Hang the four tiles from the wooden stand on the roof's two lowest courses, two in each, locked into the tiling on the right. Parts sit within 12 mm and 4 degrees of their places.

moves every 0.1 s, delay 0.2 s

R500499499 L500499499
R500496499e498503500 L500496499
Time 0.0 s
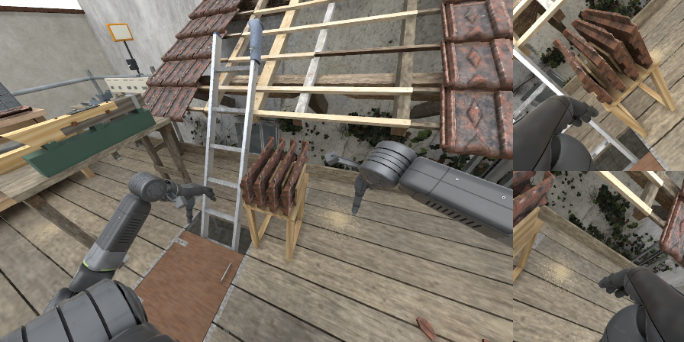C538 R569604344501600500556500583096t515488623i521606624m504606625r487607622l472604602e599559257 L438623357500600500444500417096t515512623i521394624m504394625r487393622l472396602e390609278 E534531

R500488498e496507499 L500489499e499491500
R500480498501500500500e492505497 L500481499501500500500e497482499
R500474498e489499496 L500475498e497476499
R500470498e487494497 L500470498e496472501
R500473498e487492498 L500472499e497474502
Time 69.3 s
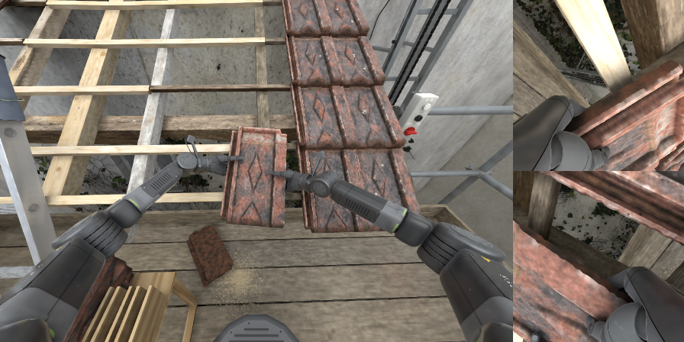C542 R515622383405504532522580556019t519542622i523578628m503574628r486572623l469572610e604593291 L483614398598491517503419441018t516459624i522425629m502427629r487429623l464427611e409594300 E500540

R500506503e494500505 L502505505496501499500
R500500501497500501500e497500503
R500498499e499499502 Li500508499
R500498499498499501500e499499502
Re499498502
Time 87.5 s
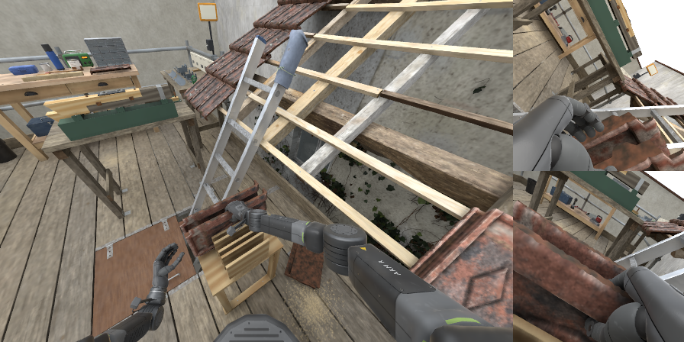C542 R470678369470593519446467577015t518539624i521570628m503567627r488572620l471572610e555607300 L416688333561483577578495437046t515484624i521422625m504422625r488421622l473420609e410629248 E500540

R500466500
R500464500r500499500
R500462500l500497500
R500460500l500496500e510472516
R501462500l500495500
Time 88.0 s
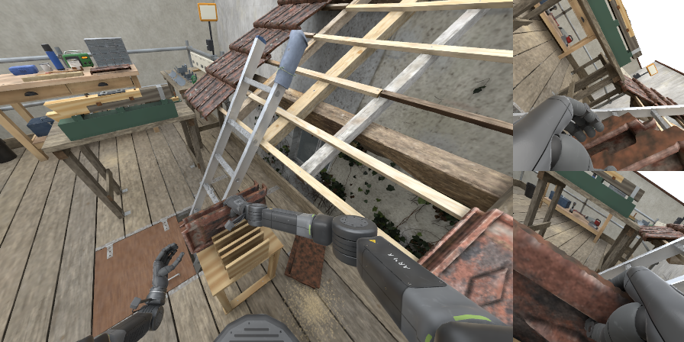C542 R469667369469593519446466577015t518538624i521570628m503567627r487570621l471572610e561602304 L416688333561483577578495437046t515484624i521422625m504422625r488421622l473420609e410629248 E500540

R502464501
R503460500
R503467500
R502476501500500500500
R502488500
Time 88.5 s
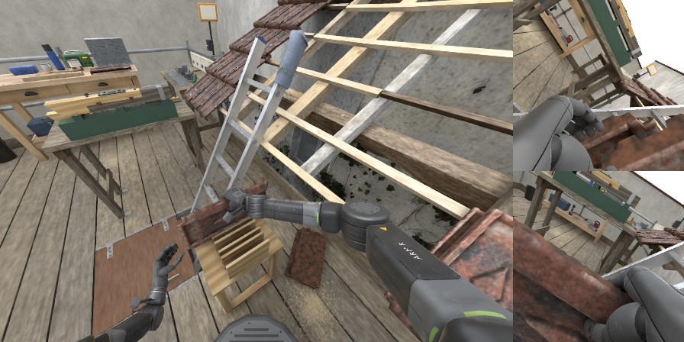C542 R469654369468593519446466577015t518538624i521570628m504567627r487569621l471570611e566594308 L416688334561483577578495437046t515484624i521422625m504422625r488421622l473420609e410629248 E500540

hold
hold
L508492504498500502500
L517486508496500503500
L523487512497500503500
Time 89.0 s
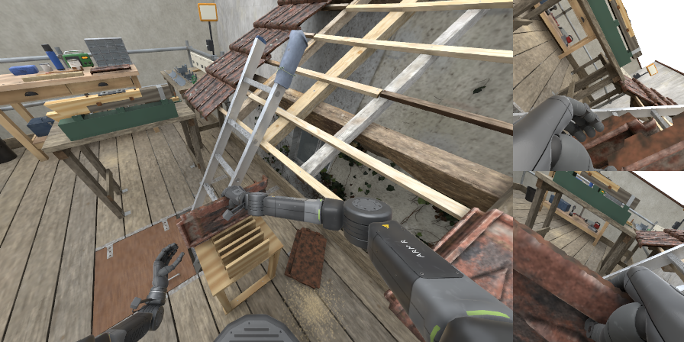C542 R469653369468593519446466577015t518538624i521570628m504567627r487569621l471570611e566592309 L416688334561484577578495437046t515484624i521422625m504422625r488421622l473420609e410629249 E500540

L524494513
L524498515
L524499515500500500500
L525500515
L523500514
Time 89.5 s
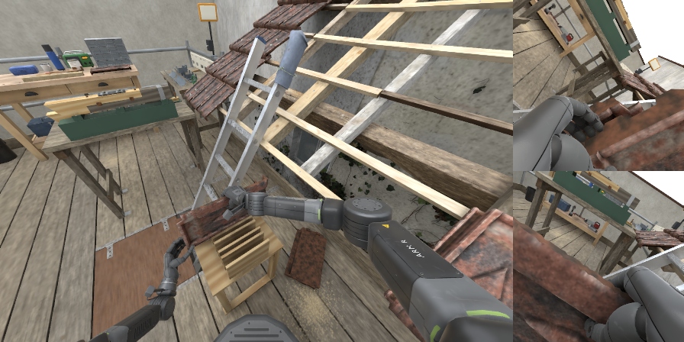C542 R469653369468593519446466577015t518538624i521570628m504567627r487569621l471570611e566592309 L427685341562488578578495438046t515484624i521422625m504422625r488421622l473420609e408628247 E500540

L515499509
hold
hold
hold
hold
hold
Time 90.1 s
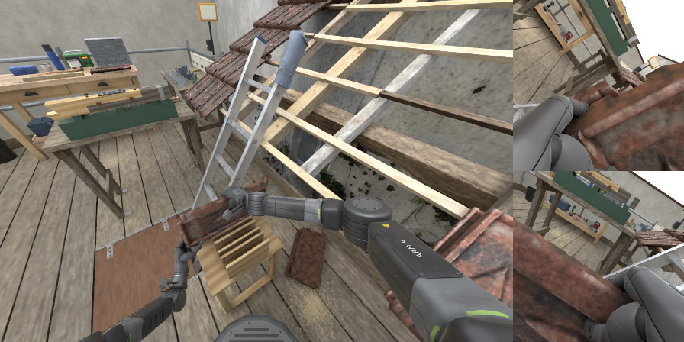C542 R469653369468593519446466577015t518538624i521570628m504567627r487569621l471570611e566592309 L434685345562488578578495438046t515484624i521422625m504422625r488421622l473420609e413630250 E500540

L501498498
Ll499500500
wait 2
Lt502485500i501506501m500507501r499509500l501499500
Lt502481499l500512500
Lt502479498i501506501m499507501r500509500
Lt502479496i502506501m500508500r501506500l500512500
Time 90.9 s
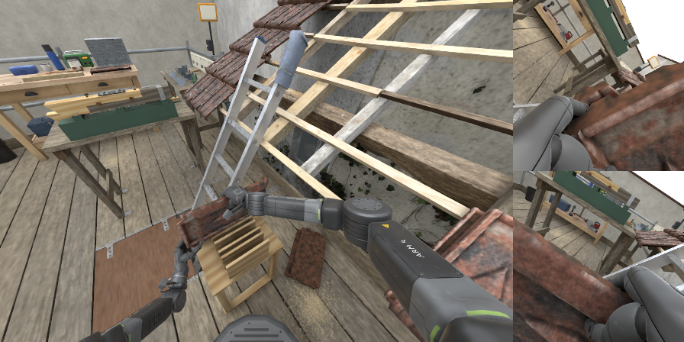C542 R469653369468593519446466577015t518538624i521570628m504567627r487569621l471570611e566592309 L434685345562488578578495438042t515481624i521423626m504424626r487424622l472419609e413630250 E500540

Lt502478494i502506501m500509499l502511499
Lt502476492i501506501m500508499r500504499l502511498
Lt500476491m500509498r500506499l503511498
Lt499476491i499508500m500510498r500507498
Lt498475490i498509499r500507498l504510498
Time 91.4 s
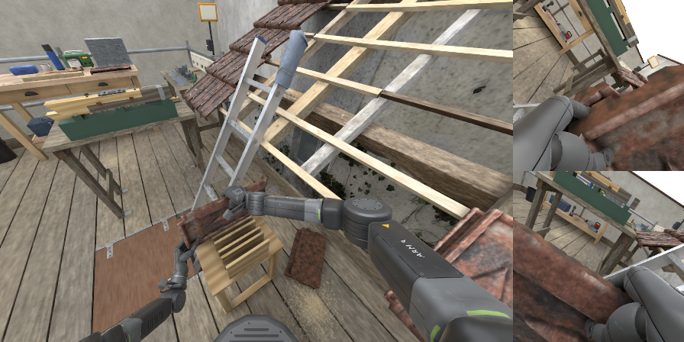C542 R469653369468593519445466576015t517538624i521570628m504567627r487570621l471571611e567592309 L434685345562488578578495437017t518463624i523428628m504434627r488433622l472432609e413630250 E500540

Lm501508497r501507498
hold
hold
R501478498 L503489499
R501468498 L503479499
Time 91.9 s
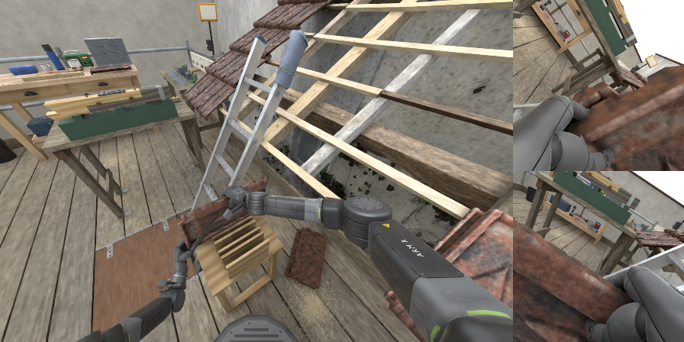C542 R469653369468593519445466576015t517538623i521570628m504567627r487570621l471571611e567591309 L434685345563488577577496436015t518464625i522431628m504436627r488435622l472433609e413630250 E500540

R500457499 L502470500
R500457498500501499500 L502469500499498499500e478490485
R502458497498501497500 L505469496498498496500e479490482
R504459495496501495500 L510471491496498493500e482490478
R506461493492501492500 L515473483493498489500
